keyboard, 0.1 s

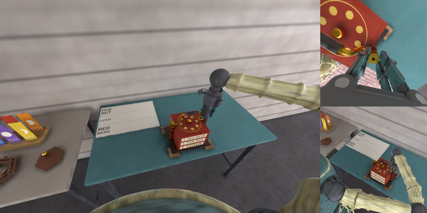R 270 499 499, 0 100 0, 85 0 52, 25. Base. Head -10 41. Camera 694, 0 66 75, 100 0 0

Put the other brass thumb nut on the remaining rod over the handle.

> f1 q1 x25
